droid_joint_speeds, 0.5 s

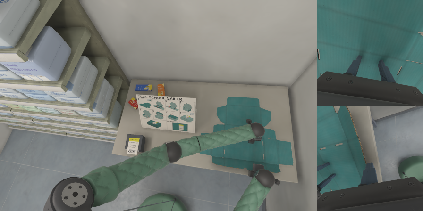R joints 19 2 -20 83 14 -89 62, 790 -46 52, 15 17 -97, -65 -72 -22, 0. L joints 40 6 -33 51 25 -84 69, 915 122 15, 0 0 -100, 74 -67 0, 50. Torso joints 938. Base. Camera 453 46 1325, 8 45 -89, 83 -53 -19

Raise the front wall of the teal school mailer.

[-0.16, -0.07, 0.19, 0.01, 0.46, 0.85, -0.36, 1.00, 0.00, 0.00, 0.00, -0.01, 0.00, 0.00, 0.00, 0.55, 0.000, 0.000, 0.000, 0.002]
